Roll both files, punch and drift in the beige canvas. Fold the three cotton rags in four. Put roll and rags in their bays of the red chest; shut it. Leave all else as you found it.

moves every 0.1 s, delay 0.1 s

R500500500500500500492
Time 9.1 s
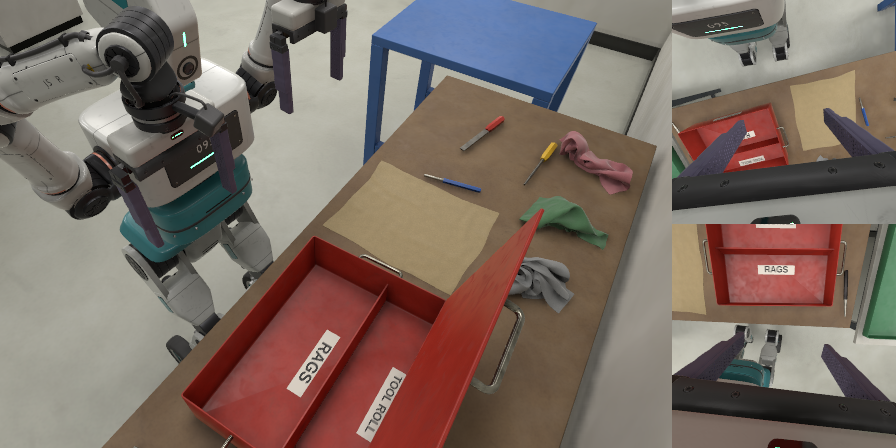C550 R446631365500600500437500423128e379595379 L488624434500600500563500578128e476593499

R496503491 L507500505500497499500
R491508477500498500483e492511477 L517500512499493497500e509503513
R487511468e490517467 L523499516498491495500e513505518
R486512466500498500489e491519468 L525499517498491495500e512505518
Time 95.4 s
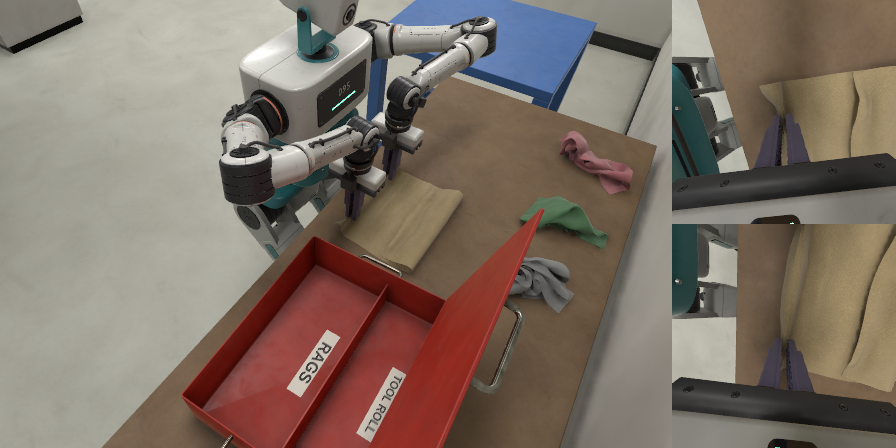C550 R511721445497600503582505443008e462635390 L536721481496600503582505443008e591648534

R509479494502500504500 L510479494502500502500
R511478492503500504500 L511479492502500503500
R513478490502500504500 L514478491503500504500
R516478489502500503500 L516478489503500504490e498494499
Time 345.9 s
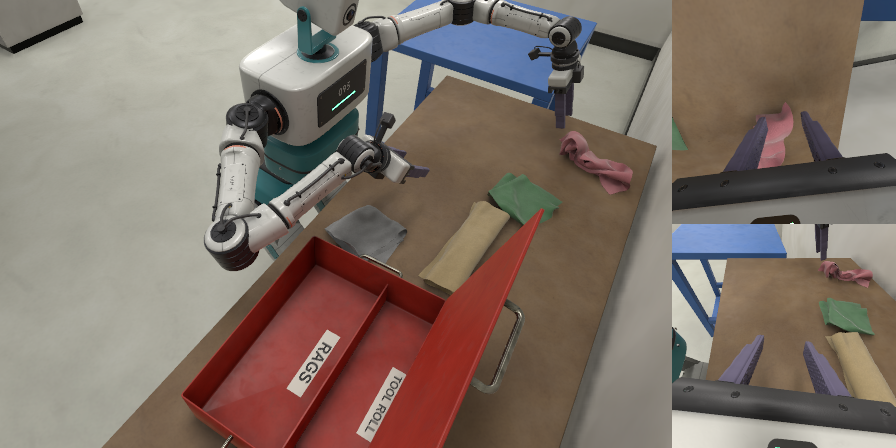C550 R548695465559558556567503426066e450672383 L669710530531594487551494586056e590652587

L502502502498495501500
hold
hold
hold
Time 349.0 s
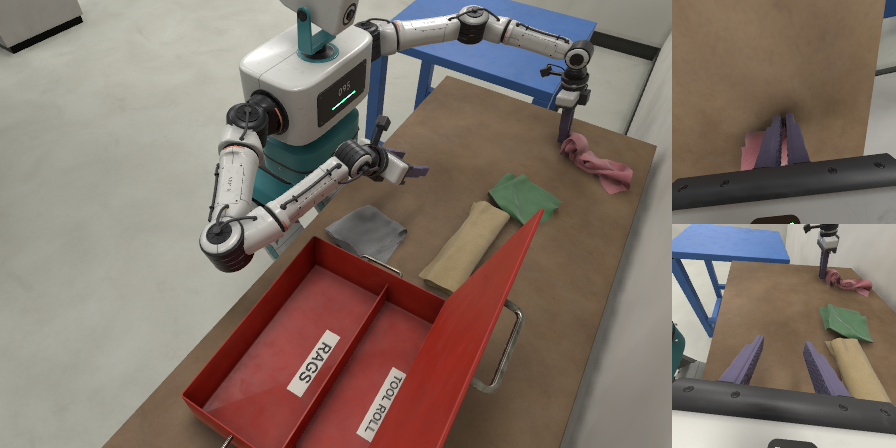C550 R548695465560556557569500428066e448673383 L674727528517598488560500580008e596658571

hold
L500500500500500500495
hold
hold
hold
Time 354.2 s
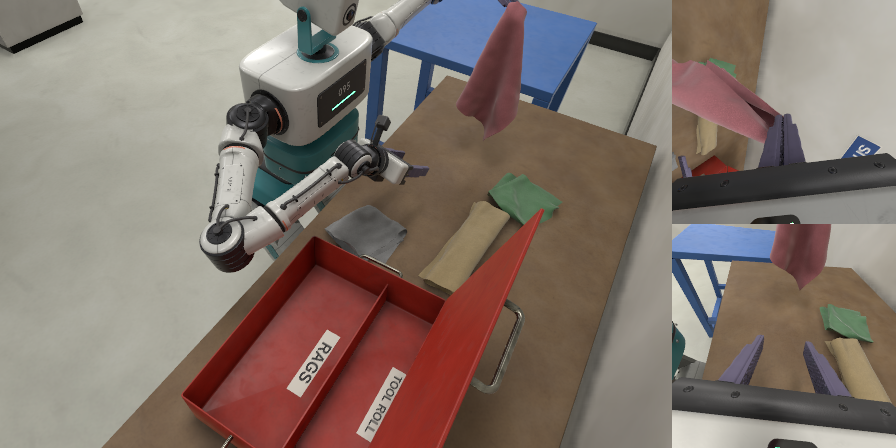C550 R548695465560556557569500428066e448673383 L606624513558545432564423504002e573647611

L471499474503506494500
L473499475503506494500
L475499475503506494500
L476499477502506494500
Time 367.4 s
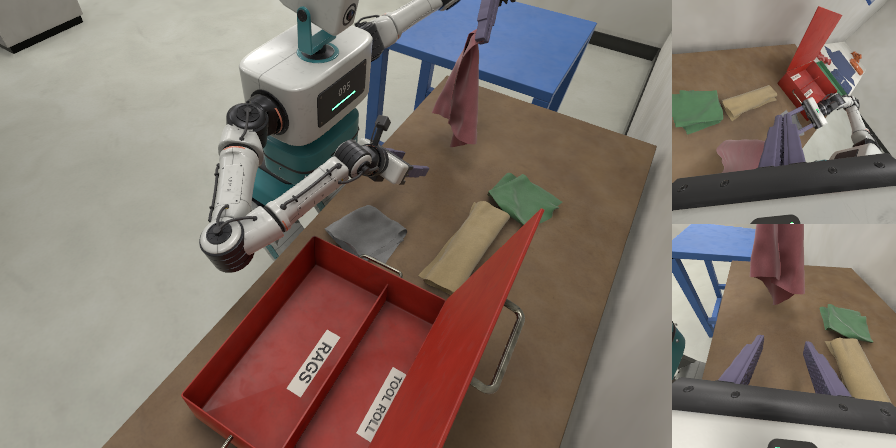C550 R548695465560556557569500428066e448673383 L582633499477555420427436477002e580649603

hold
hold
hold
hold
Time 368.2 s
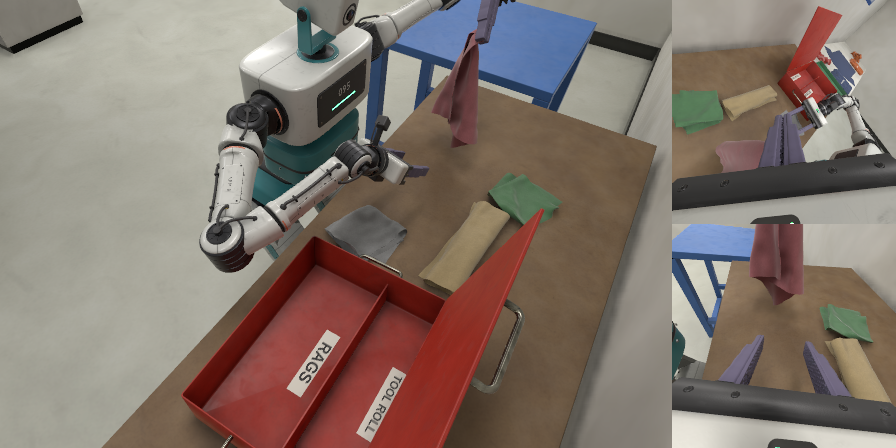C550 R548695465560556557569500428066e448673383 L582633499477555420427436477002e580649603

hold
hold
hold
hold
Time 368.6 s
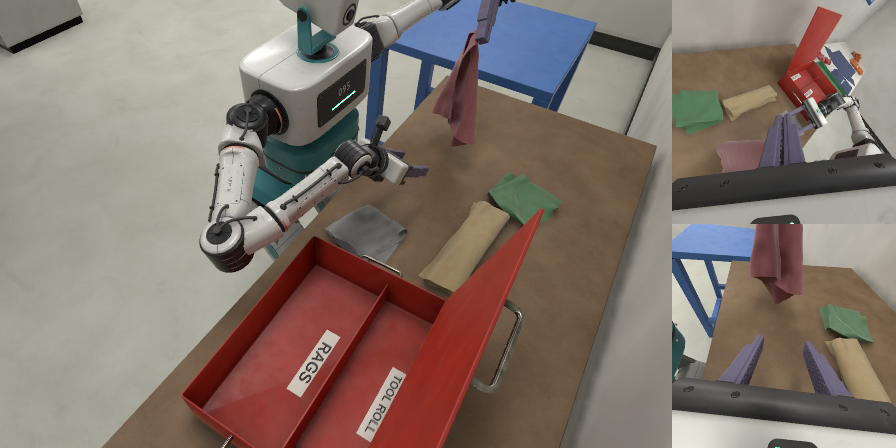C550 R548695465560556557569500428066e448673383 L582633499477555420427436477002e580649603

hold
hold
hold
hold
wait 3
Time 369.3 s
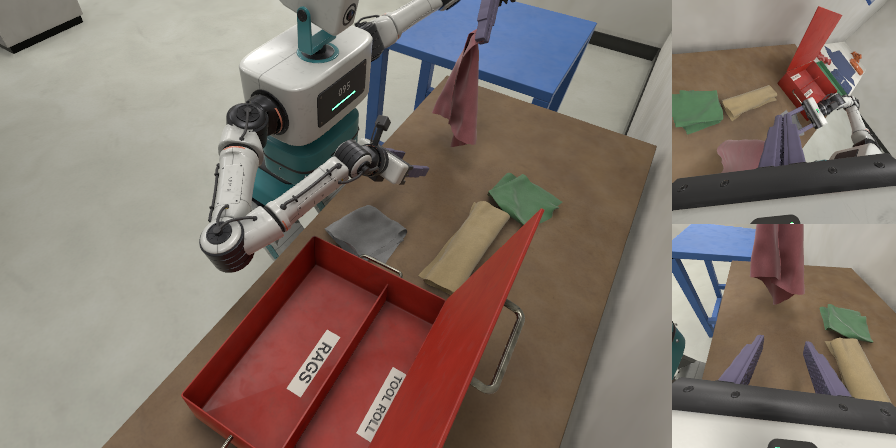C550 R548695465560556557569500428066e448673383 L582633499477555420427436477002e580649603

hold
hold
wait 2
L501500500500499500500
R501500501500501500500 L502500499500498500500
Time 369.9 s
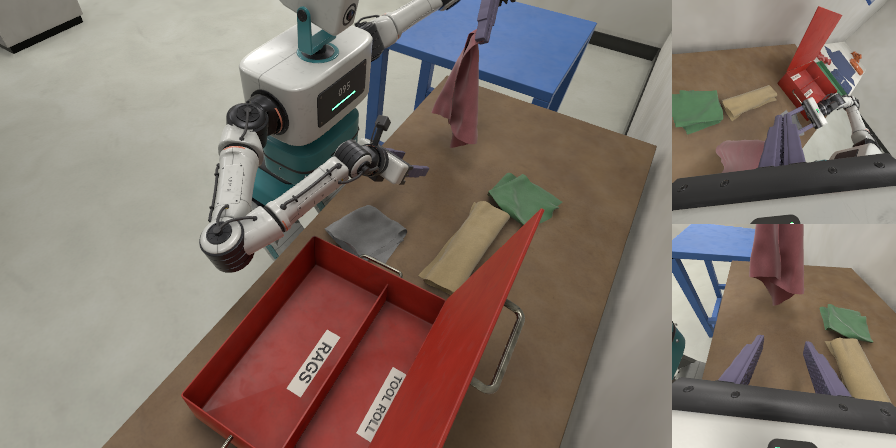C550 R548695465560556557569500428066e448673383 L582633499477555420427436477002e580649603

R501499502500502501500 L502500498500497500500
R502498503499503501500 L503499497500495500500
R503498503499504501500 L504499497500493500500
R503498504499505501500 L504499496500492500500
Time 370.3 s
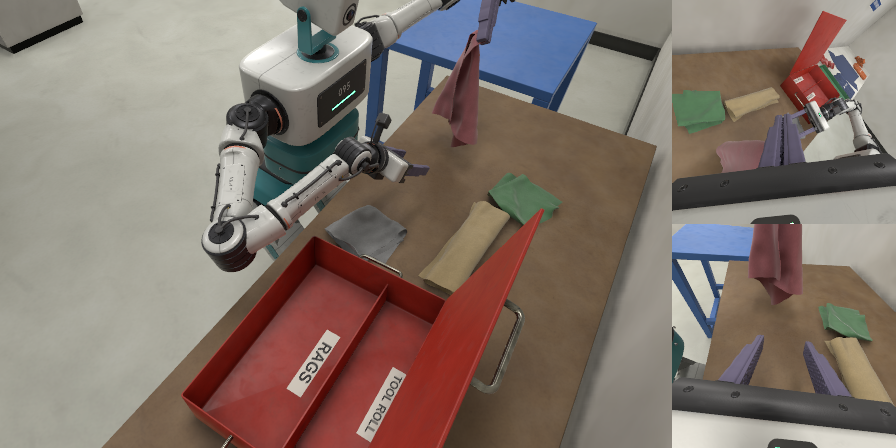C550 R549695466561557555567501426066e450673383 L583632499481555419428436473002e580649603

R503498505499506502500e511490500 L506499495500490499500
R504497505499507502500 L506498494500489499500
R505497505499507502500 L507498494500489500500
R505497505499508502500 L508499494500488500500
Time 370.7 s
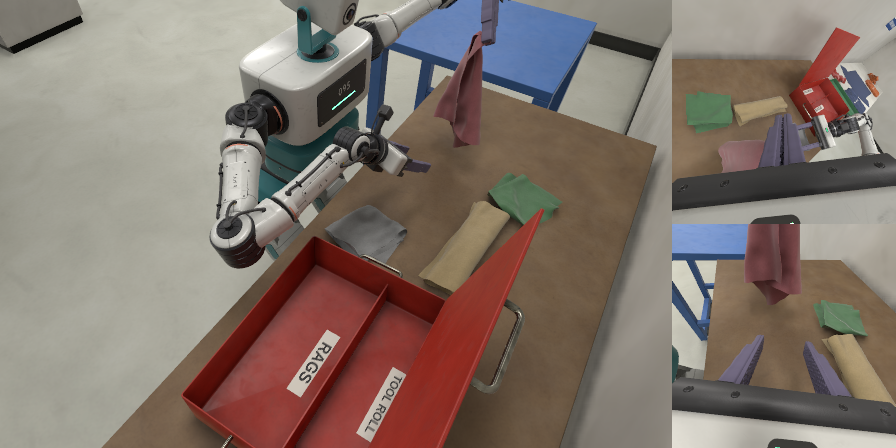C550 R550693468564559549560501420066e455669383 L585632496493556417433436462002e580648604

R505497506499508502500 L508499493500487500500e497492500
R505497507499508502500 L507498493500486500500
R506496506499509502500 L507498493500486500500
R506496506499509502497 L509498493500485500500
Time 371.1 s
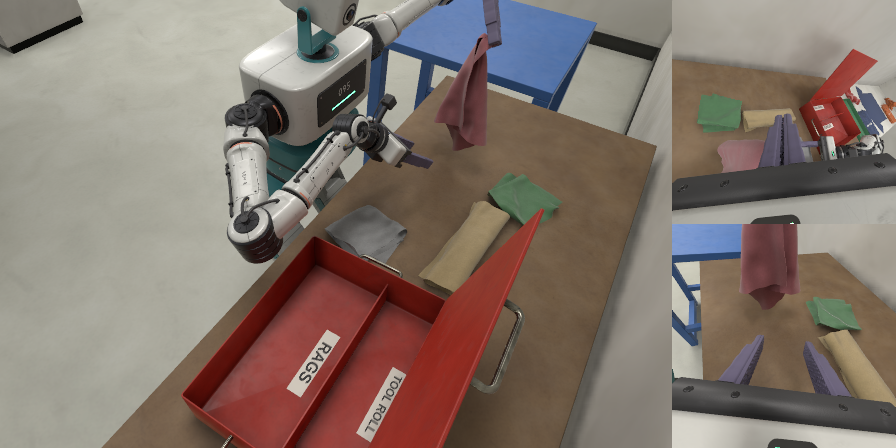C550 R553692471568562540550502413066e464666384 L589631493510556417442436450002e579645604

R506496507499509503500 L509498492500485500500
R506496507499509503500 L508499492500486500500
R506497506499509502500 L508498493500486500500
R505497506499508502500 L508498493500486500500
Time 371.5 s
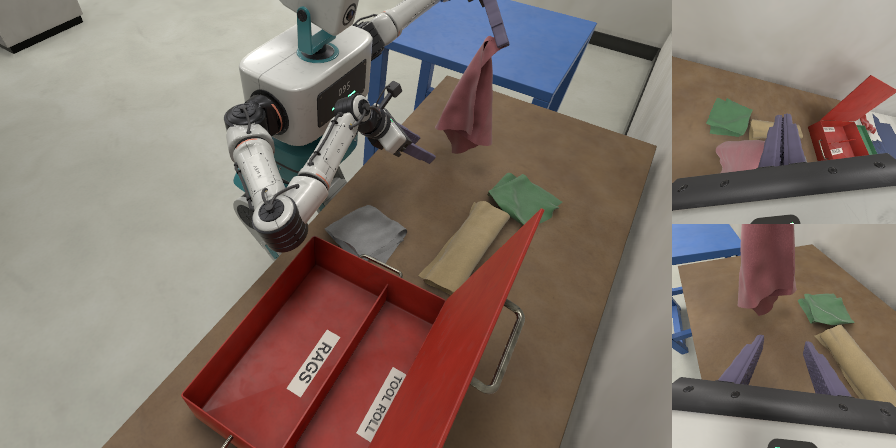C550 R555690473570565529537502407066e476661388 L592631490528556422454436438002e580641600

R505497506499508502500 L508498493500486499500
R505497506498508502500 L507499493500487500500
R505497506498508502500 L507499494500488500500
R504497505499507502500 L507499494500489500500
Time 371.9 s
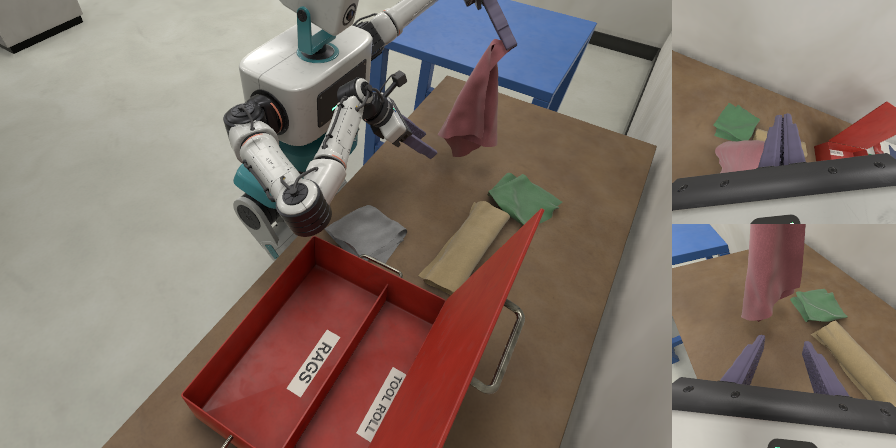C550 R558689476571568519525501403063e486656393 L596630487543556429468436430002e580634595

R504497504500506502500 L506499495500490500500
R503498504499505502500 L505499495500492500500e498488491
R502499504499504501500 L504499496500493500500
R503498503500504500500 L503499497499494500500
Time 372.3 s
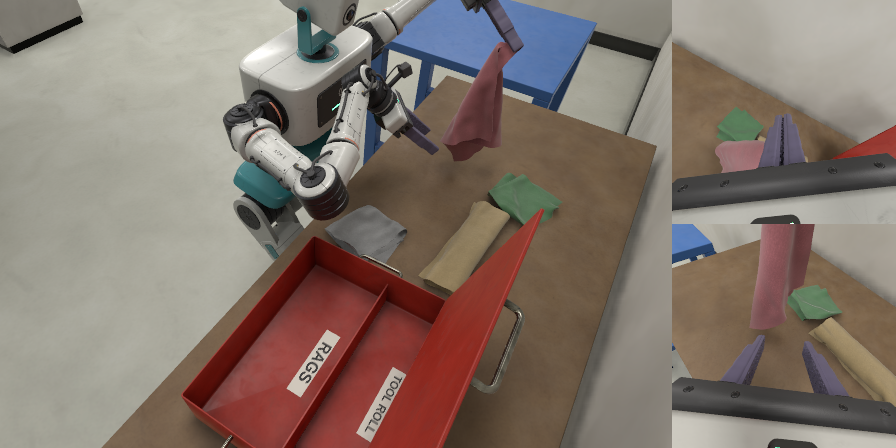C550 R559688478570570511515500401063e494651399 L599629484553556437479436426002e580629590

L502499498500496500500
R501500502500501501500 L501500499500498500500
R500500501 L501500500500499500500
hold
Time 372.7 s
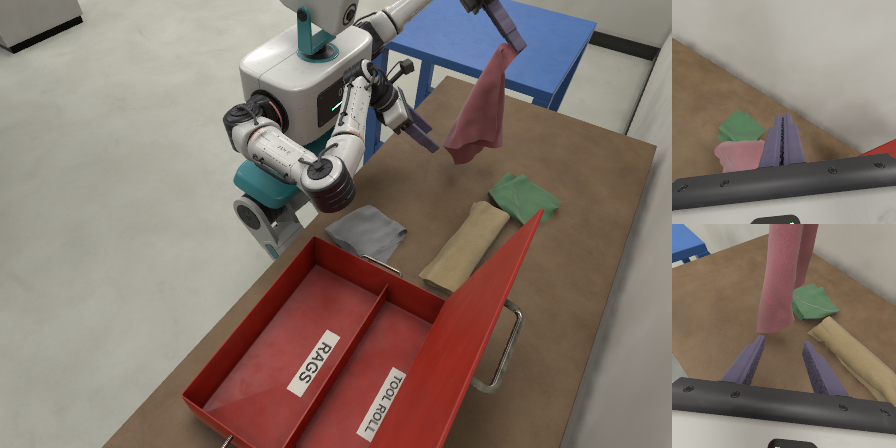C550 R560687479570571508511500401063e496650401 L600629483558556440484436425002e580627588

L500500500
hold
hold
hold
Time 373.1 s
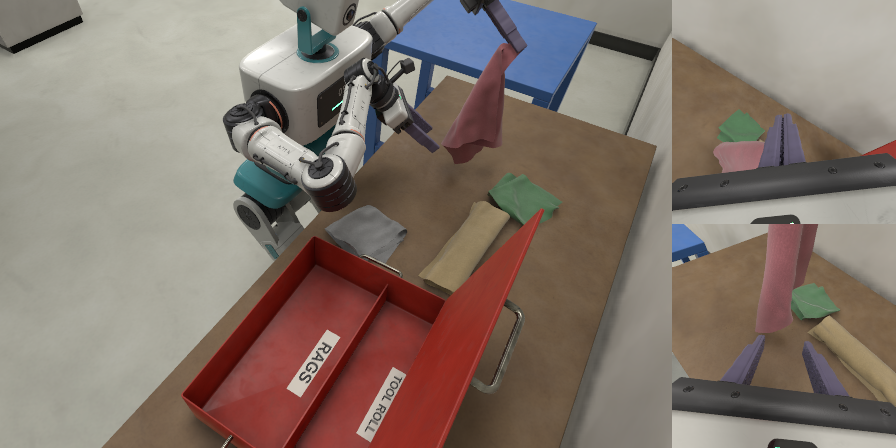C550 R560687479570571508511500401063e496650401 L600629483558556440484436425002e580626588

hold
hold
hold
hold
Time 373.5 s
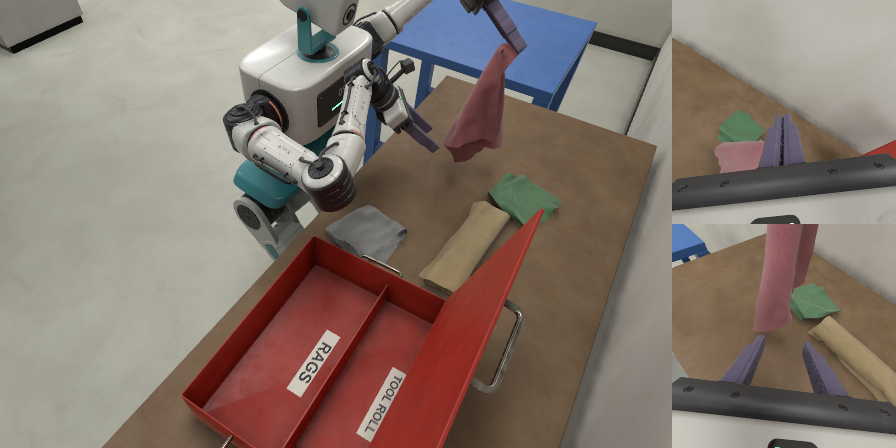C550 R560687479570571508511500401063e496650401 L600629483558556440484436425002e580626588

hold
hold
hold
hold
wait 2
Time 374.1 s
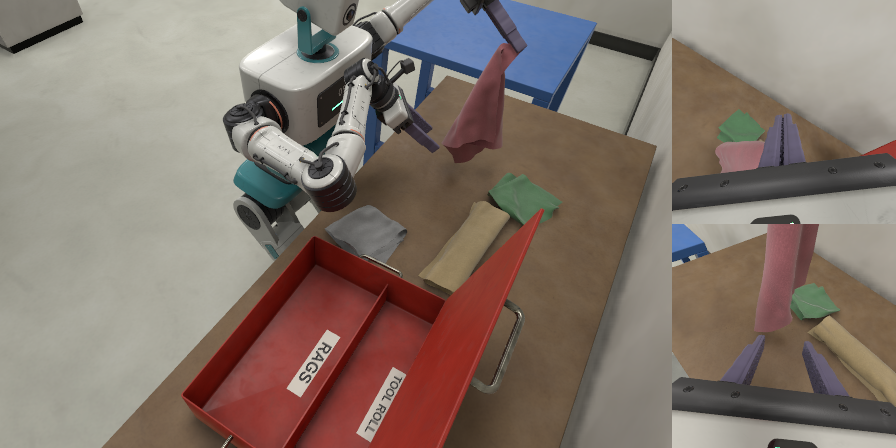C550 R560687479570571508511500401063e496650401 L600629483558556440484436425002e580627588

hold
hold
hold
hold
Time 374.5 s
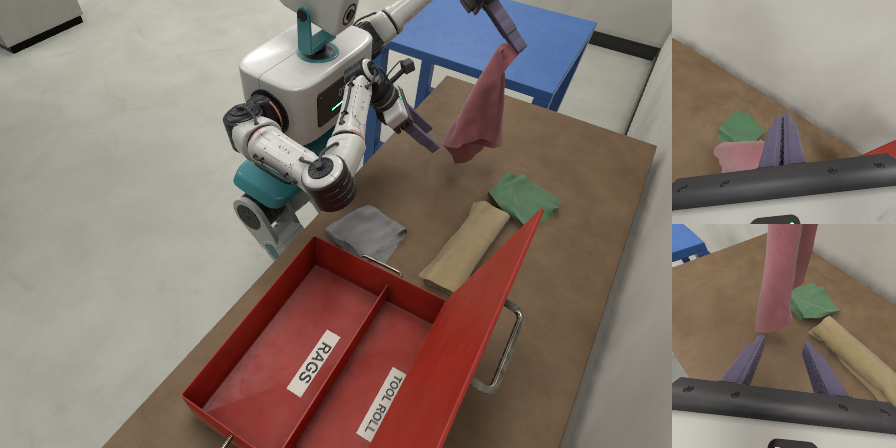C550 R560687479570571508511500401063e496650401 L600629483558556440484436425002e580627588

hold
R501500500500499500500 L499500500
R501499500500498499500 L499500500500501500500
R502499499500496499500 L498500500500502500500
R503499498501494499500 L498500501500503500500
R504499497501492499500 L497500501500504500500
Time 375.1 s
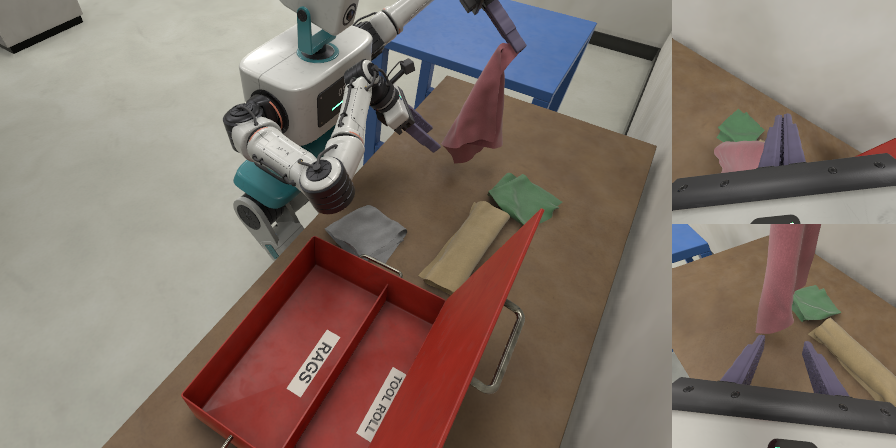C550 R561687479570570510514500401063e495651400 L599629483557555439483436425002e580627588

R504498497501491499500 L496500500500505500500
R505498497502489499500e482509487 L496500500500506500500
R506498497502487499497 L495500501500507501500
R506498496502486498500 L494500501500507501500
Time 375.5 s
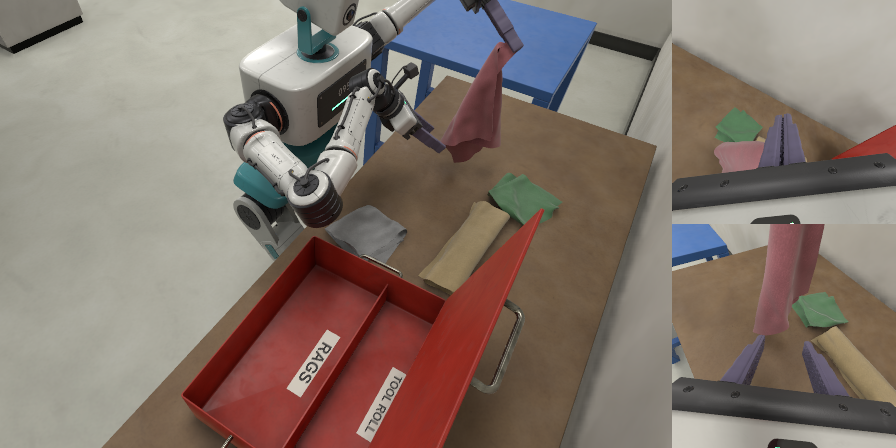C550 R563686478569569522528502404063e489655395 L598629484552555435477436427002e580629590

R506498496502485498500 L495500501500507500500
R507498496502484498500 L494500501500508500500
R508497496502484498500 L494500501500509500500
R508497495502483498500 L494500502500509500500
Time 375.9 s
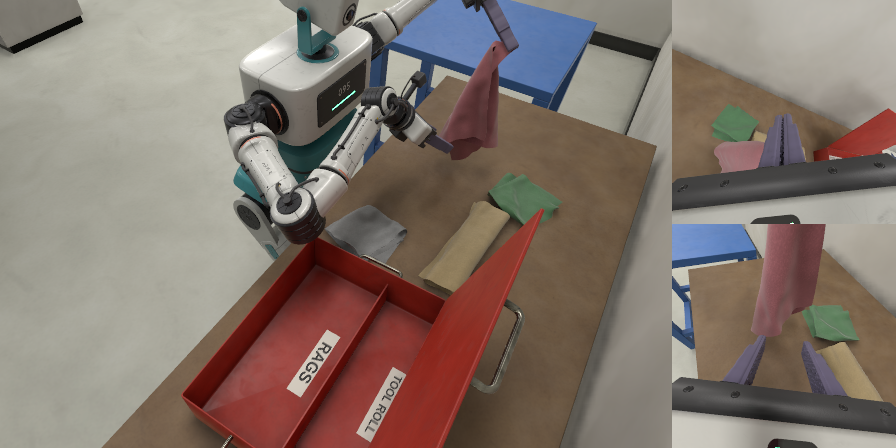C550 R566685476564566539550504413060e481661390 L595629484544555429469436430002e581633593

R508497495502483498500 L493500502500510500500
R508496495503483497500 L493500501500510500500
R508497496502482497500 L493500501500509500500
R509498495502482497500 L493500501500509500500
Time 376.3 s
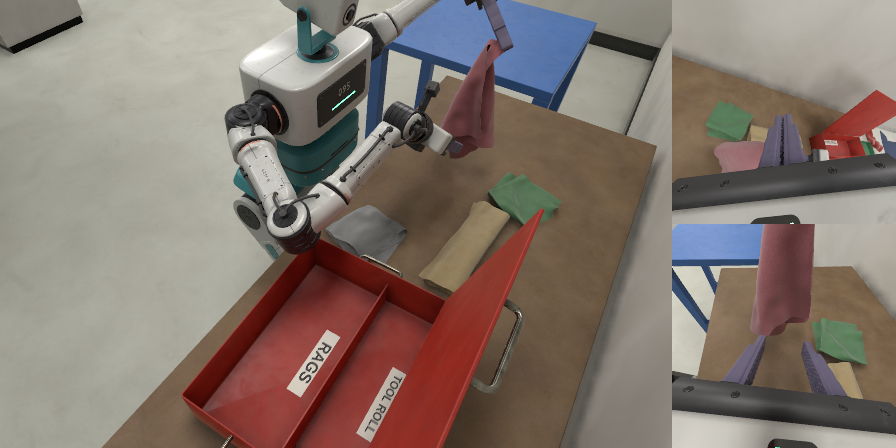C550 R569684474553563557570505429060e480668389 L592629485533555424459436435002e581636596

R509497495502482498500 L494500501500510500500
R508497495502483498500 L494500501500510500500e499504505
R508498496502484497497 L494500502500509500500
R507498496502484497500 L493500501500508500500
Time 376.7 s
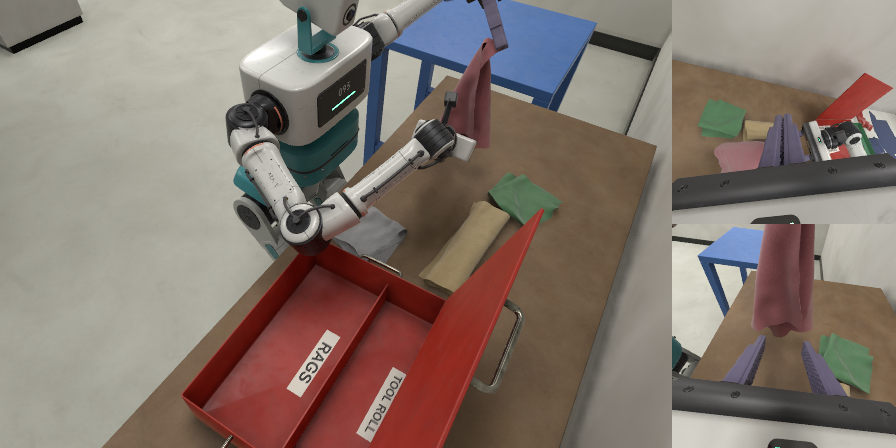C550 R572683472539559570586505448060e486673393 L590629485523555420451436441002e581639597

R507498496501485498500 L494500501500508500500
R507497496501486498500 L495500501500508500500
R506497497501487498500 L495499501500507500500
R505498498502489498500 L495500501500506500500
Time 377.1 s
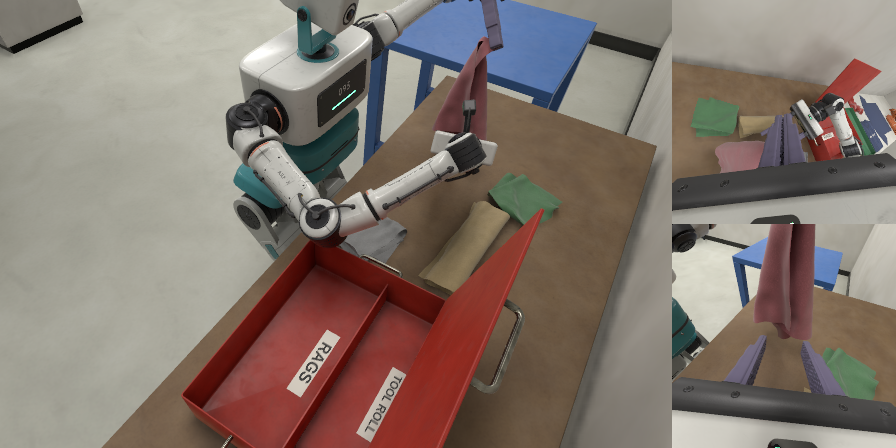C550 R576682470523556580596503471057e495674399 L587629486513555418444436448002e581641598

R505499498501491499500 L496500501500505500500
R504499497501492499500 L497500501500504500500
R503499498500494499500 L498500501500504500500
R502499499500496499500 L498500500500503500500
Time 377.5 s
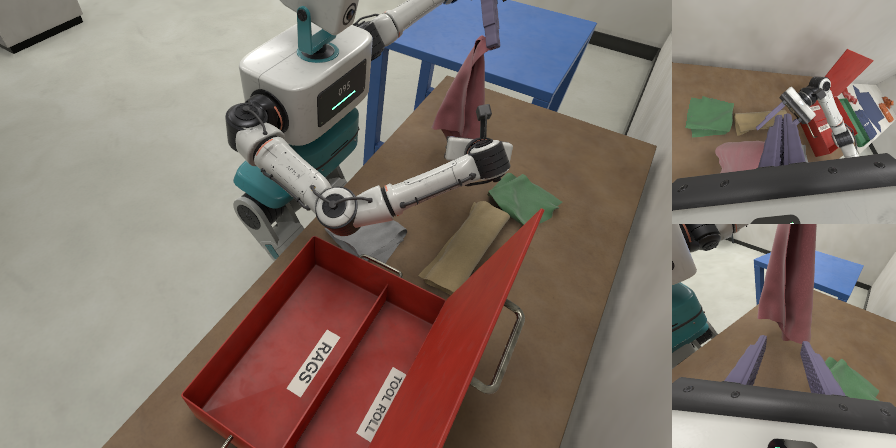C550 R578681468509553584599501489057e502673405 L585629486506556417439436453002e582642598

R501499500500497500500
R501500499
hold
hold
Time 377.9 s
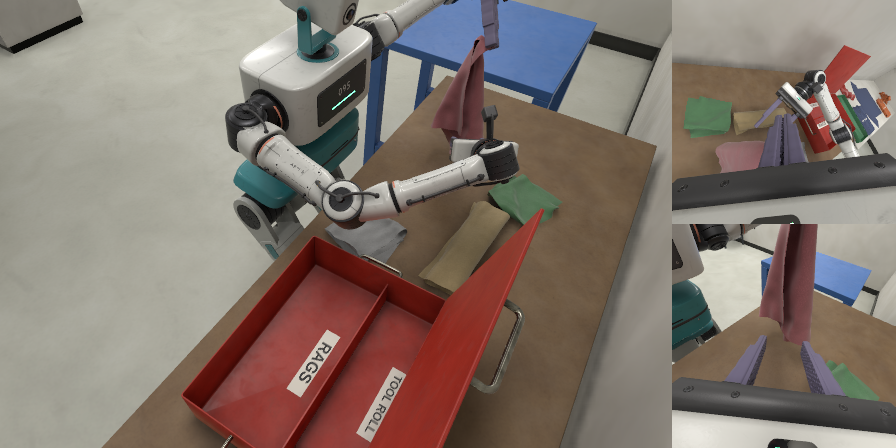C550 R579680468505553585600500494057e505671407 L584629486503556417438436455002e582642598

hold
hold
R500502507500500500494
R500504515500500500490e499502500
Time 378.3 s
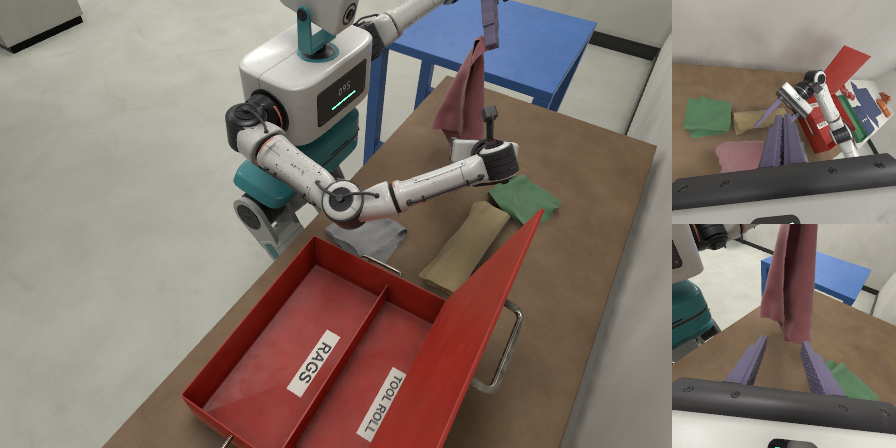C550 R579681468505553584600500493057e505671407 L584629486503556417438436455002e582642598

R501505520
R501505521500500500491
R501506521
R501507519500500500496
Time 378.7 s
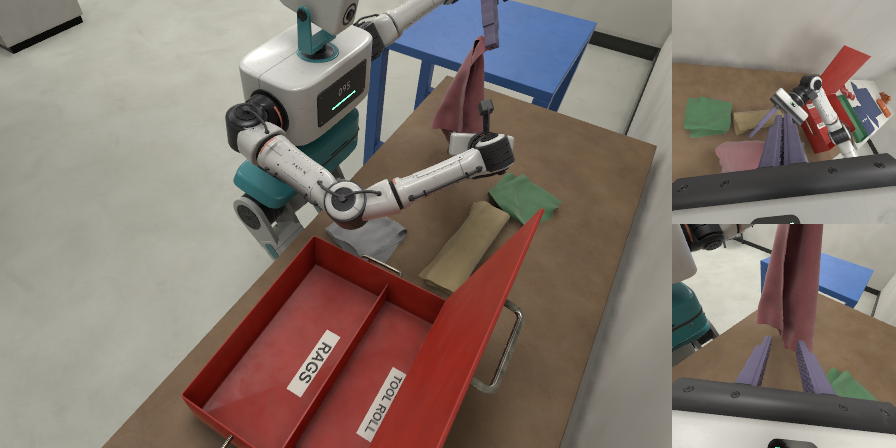C550 R579683477505553584600501494042e506672408 L584629486503556417438436455002e582642598

R501507518
R501507517500500500496
R501507514
R500506511
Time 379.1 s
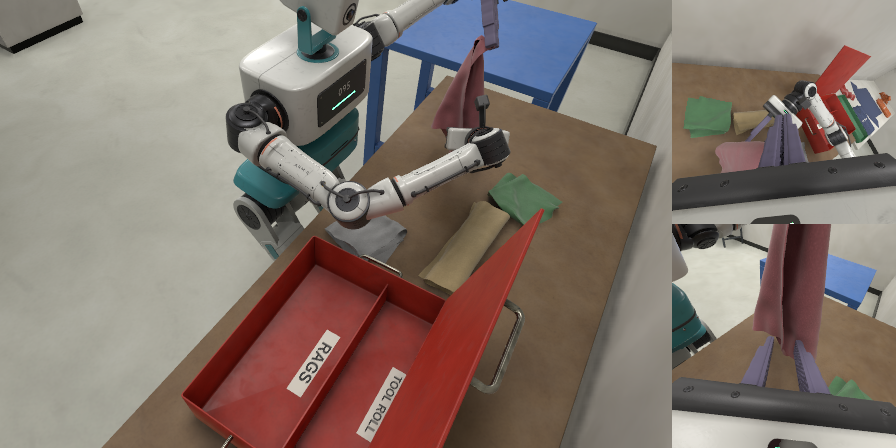C550 R579686485505554584600501494034e507675410 L584629486503556417438436455002e582642598

R500503506
R500501502
hold
R500500500500500500488
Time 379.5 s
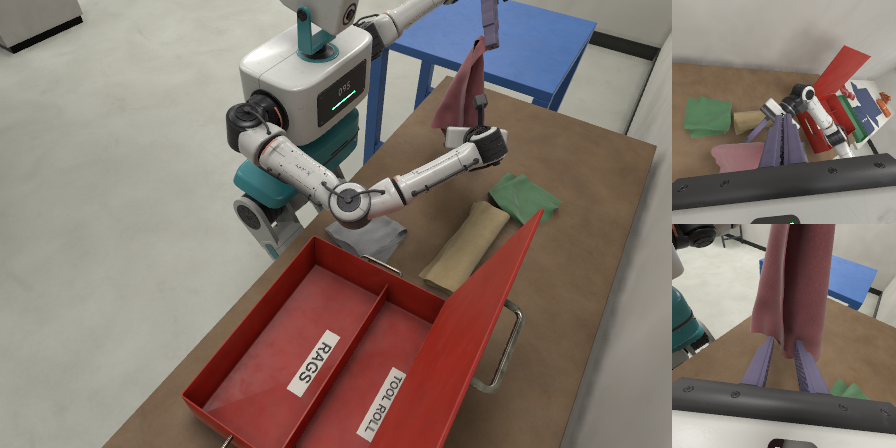C550 R579687487505553584600501494034e508676411 L584629486503556417438436455002e582642598

hold
hold
hold
R500500500500500499488
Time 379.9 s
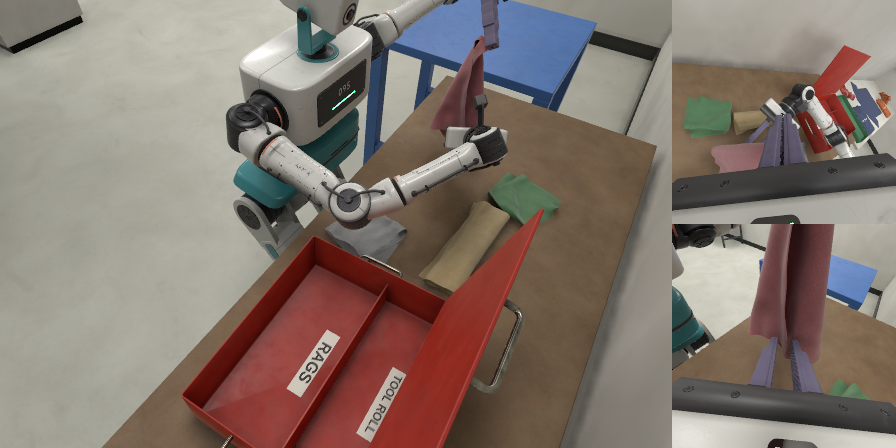C550 R580687487505553584600501494022e508676411 L584629486503556417438436455002e582642598

hold
hold
hold
R500500500501500501491
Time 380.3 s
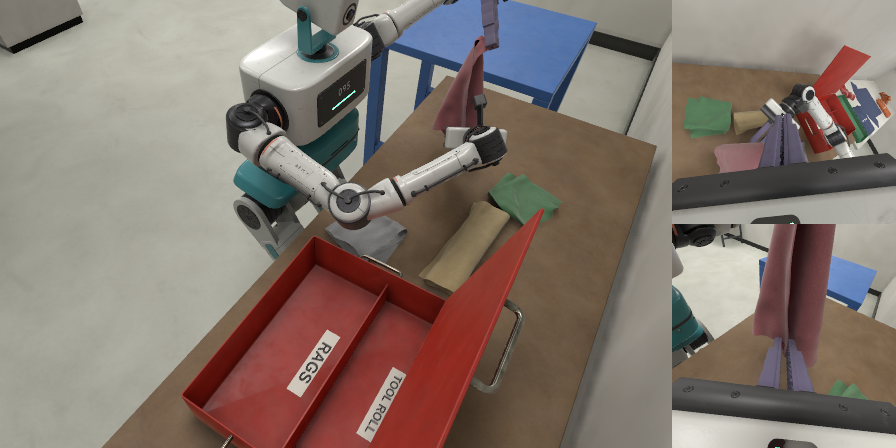C550 R580687487505553584600500494009e508676411 L584629486503556417438436455002e582642598

hold
R500500500500500500500
hold
hold
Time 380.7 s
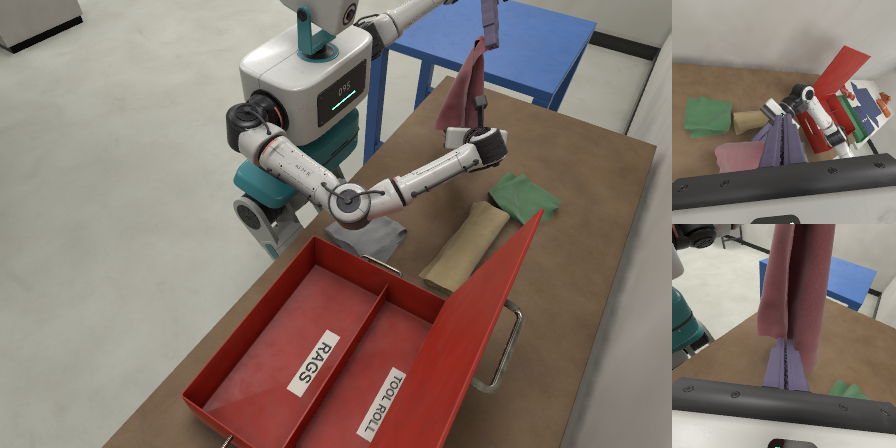C550 R580687487505553585600500494002e508677411 L584629486503556417438436455002e582642598

hold
hold
hold
hold
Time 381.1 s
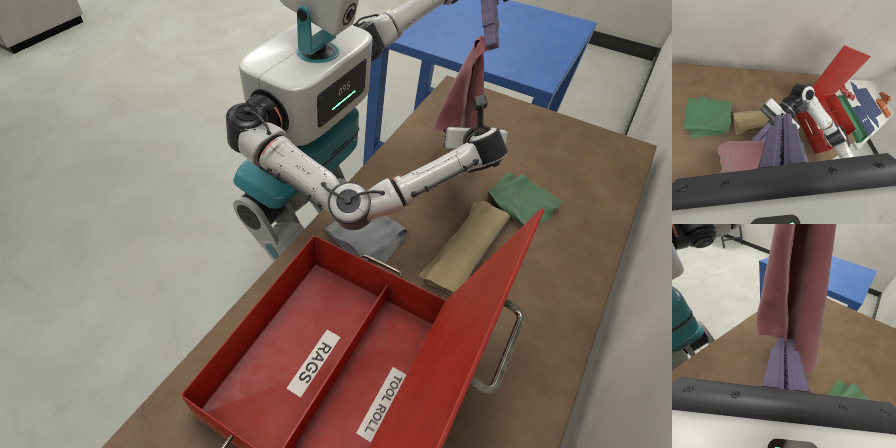C550 R580687487505553585600500494002e508676411 L584629486503556417438436455002e582642598

hold
hold
hold
hold
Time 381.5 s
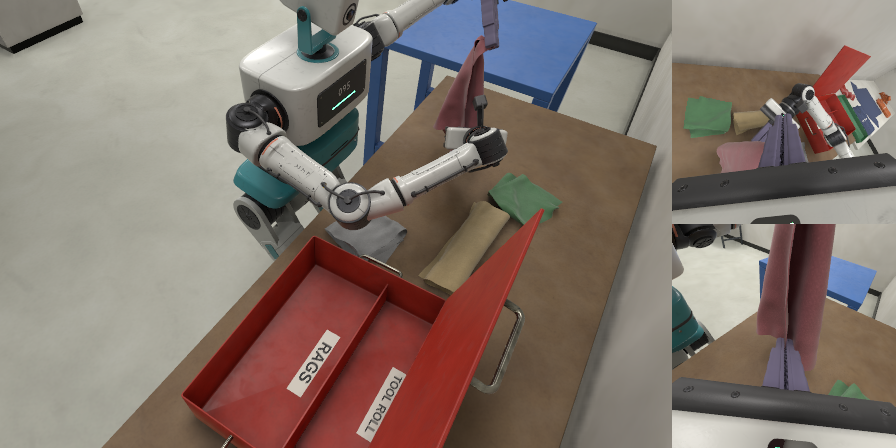C550 R580687487505553585600500494002e508676411 L584629486503556417438436455002e582642598

hold
hold
hold
R498497496497503497500 L501502501501498500500
R496495491493505494500 L503503501501496500500
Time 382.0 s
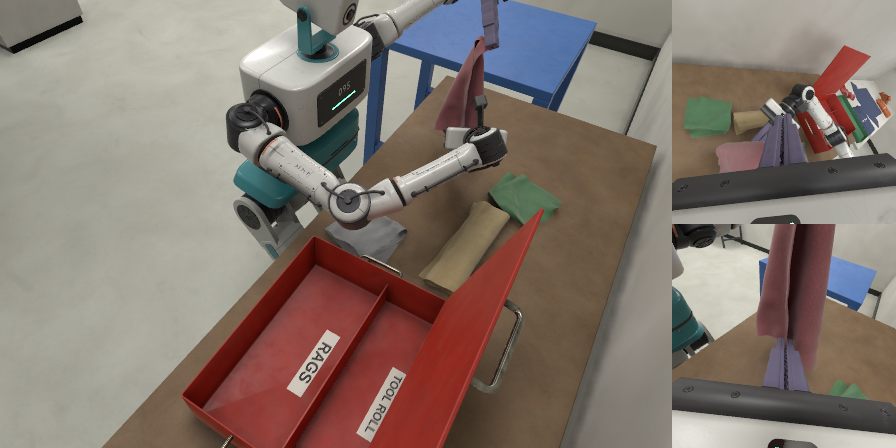C550 R579687487506553584600500493002e508676411 L584629486504556417438436454002e582642598

R494493487492506494500e485489482 L503503502502495500500
R493492487493506494500e483487481 L504504503502494501500
R493492486493505494500 L504505502502494501500
R492491484493505494500 L504505502502494500500
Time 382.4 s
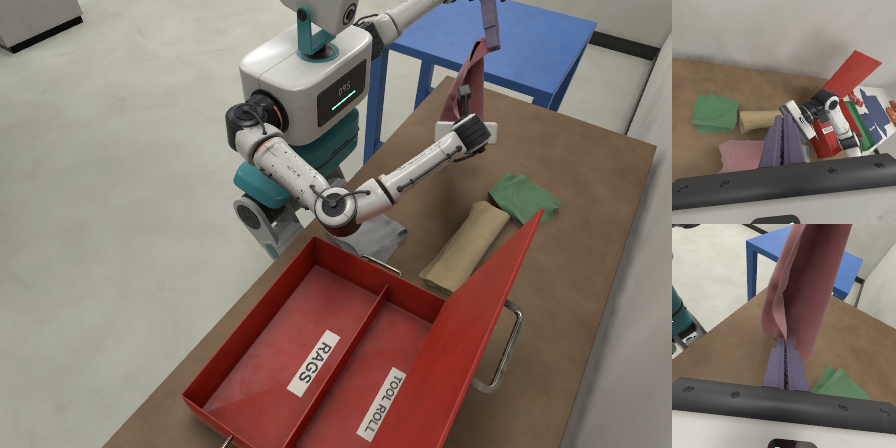C550 R577684482518561577598490485002e501672404 L586631487509558419442437448002e581641598

R492490484492506494500 L505505503502494500500
R492489484492506494500 L505505503502494500500
R491489484493505494500 L505505503502494500500
R492488484493505494500 L505505503502494501500
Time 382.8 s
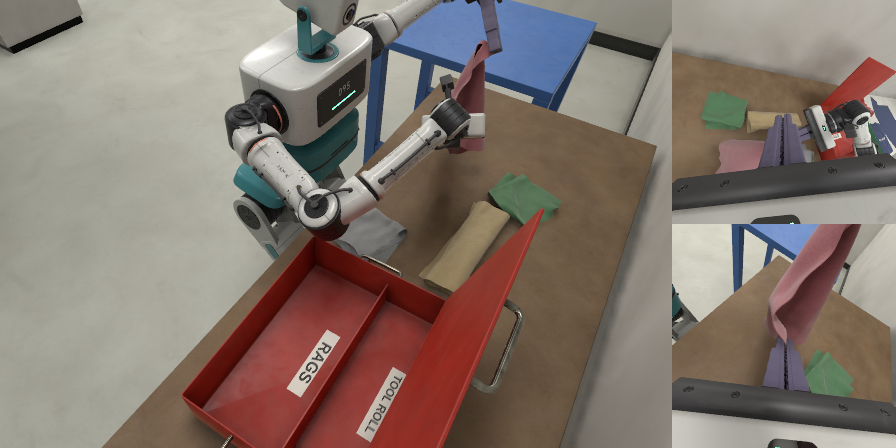C550 R574680475530567568595479478002e494667397 L588633488516560422447438442002e581641598

R492488485492506494500 L505505503502494501500
R493488486492506493500 L504505503502494500500
R494488487493505493500 L505505503503494500500
R495487487493505494500 L505506502503494500500
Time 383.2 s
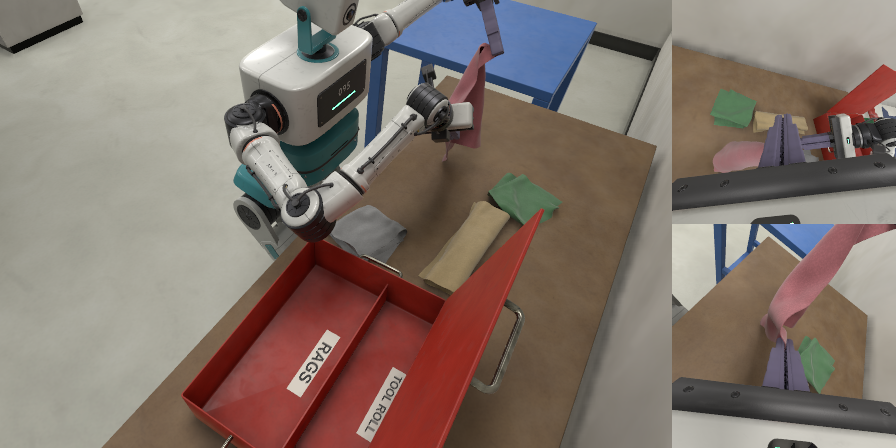C550 R570674468544571555590465473002e487662393 L590635490524563426454440434002e581640598

R496486488491506495500 L505506502502494501500e497495501
R495486490489507496500 L505506503501494502500
R495485490489507497500 L505506503501493501500
R496483489489507497500 L506507503502493501500
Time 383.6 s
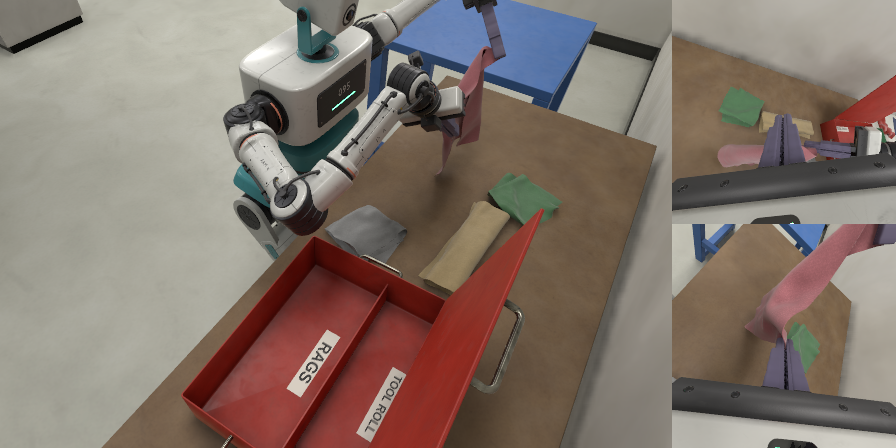C550 R567668463554574540584455470002e483655391 L593638491529565430462441429002e580638598

R497482489489507496500e497473505 L505507503502493501500
R496481491488507496500 L505507503501493502500
R496480491488507496500 L505507503501493502500
R497480490489507496500 L506507503502493501500
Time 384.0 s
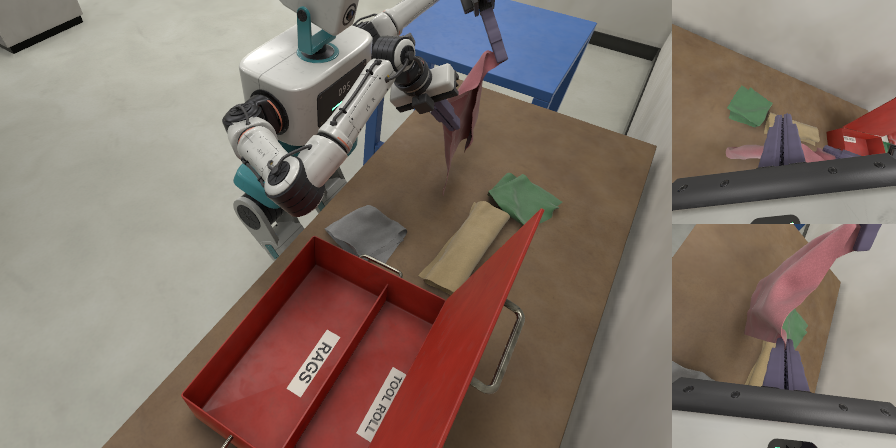C550 R566660458561576520578445470002e481644393 L595641492535567435471442424002e580638598

R497481490489507496500 L506506503502493501500
R497482491489507496500 L505506503501493502500
R497483493489507497500 L505506503501493502500
R497485493489507497500 L504505502502493501500
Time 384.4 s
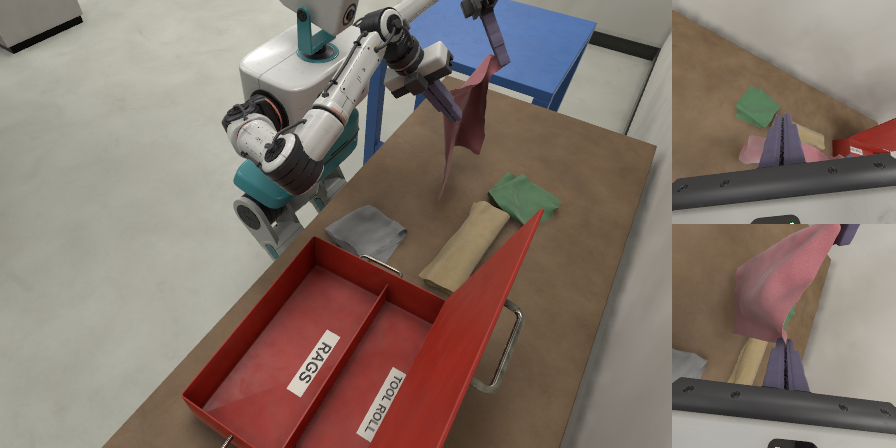C550 R565652455567574503572437472002e481634397 L597644493540569440479443421002e580637597

R498487492489507496500 L504504502502493501500
R498489493489506496500 L503504502502493501500
hold
R500498499498501499500 L500500500500499500500
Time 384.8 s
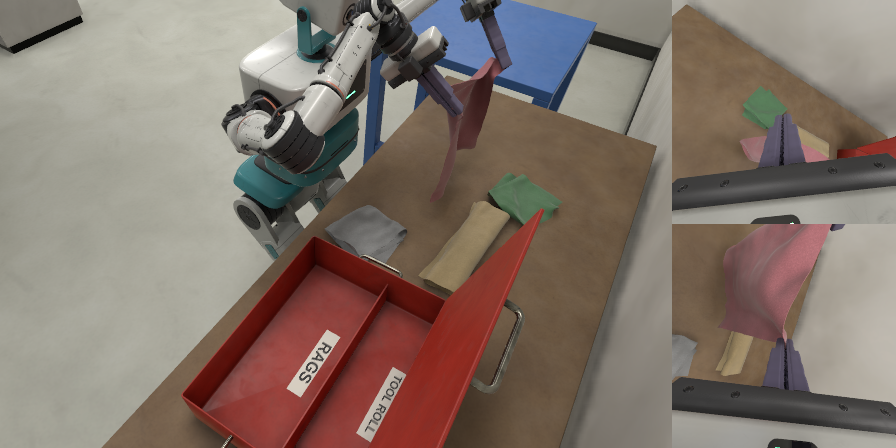C550 R563646451570569483566428477002e481626402 L599646494545572447490445417002e581635595

L500500500
hold
hold
hold
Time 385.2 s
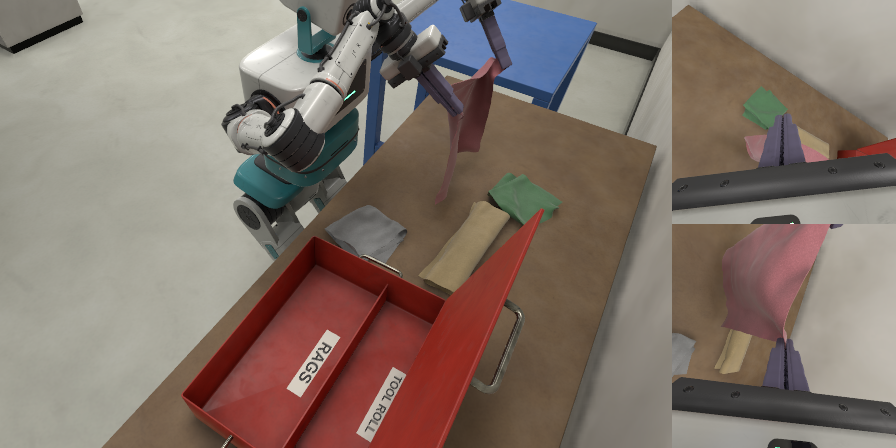C550 R563646451570569482565428477002e481626402 L599646495545571446490445417002e581635595

hold
hold
hold
hold
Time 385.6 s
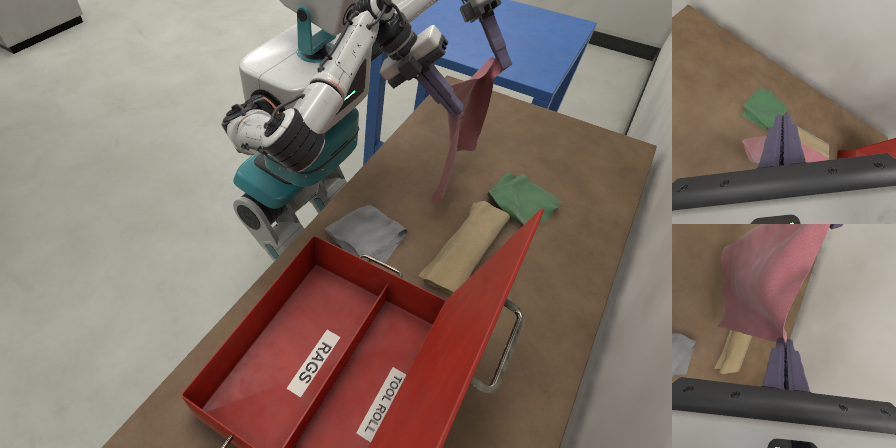C550 R563646451570569482565428477002e481626402 L599646494545571446490445417002e581635595

hold
hold
hold
hold
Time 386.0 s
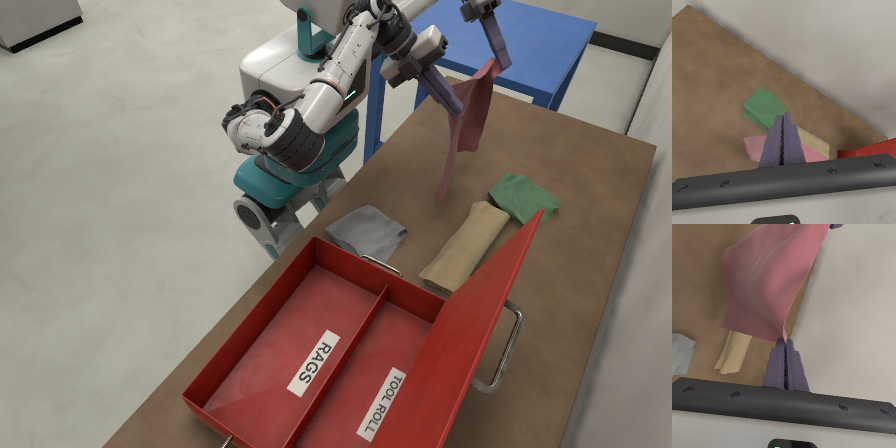C550 R563646451570569482565428477002e481626402 L599646494545571446490445417002e581635595

hold
hold
hold
hold
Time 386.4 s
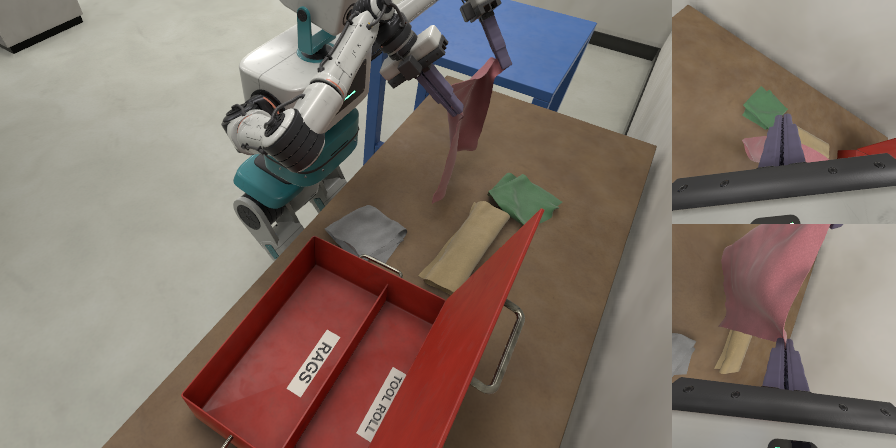C550 R563646451570569482565428477002e481626402 L599646494545571447490445417002e581635595

hold
hold
hold
hold
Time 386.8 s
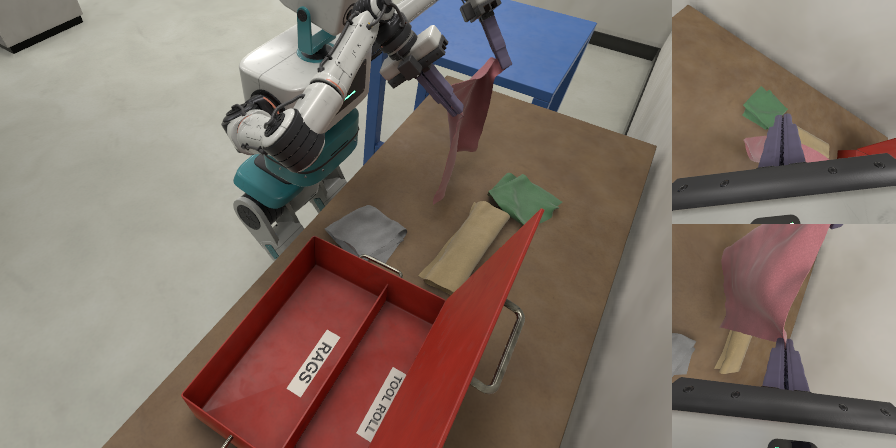C550 R563646451570569482565428477002e481626402 L599646494545571446490445417002e581635595

hold
hold
hold
R501501499499500501500 L501501499
R501502498 L502502498501500501500
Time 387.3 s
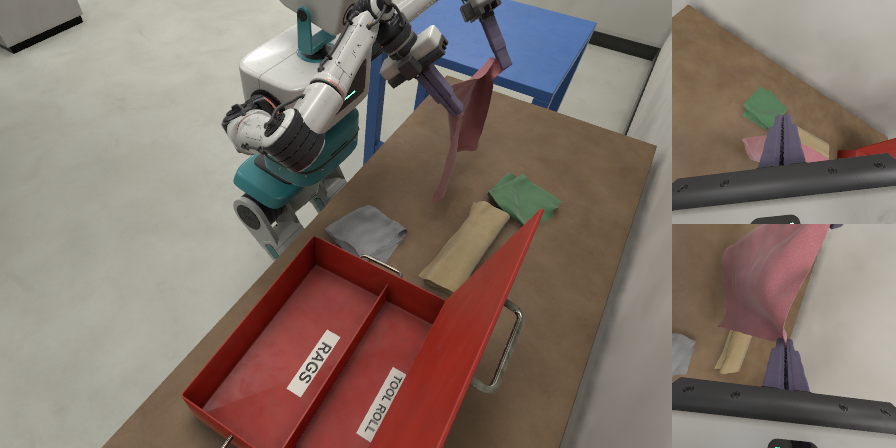C550 R563646451570569482565428477002e481626402 L599646494545571446490445417002e581635595

R502504496498499502500 L504504498
R502505493496499504500 L505505497502500501500
R503506493495498505500 L506506497502499501500
R503507492495498505500 L506507496502499501500
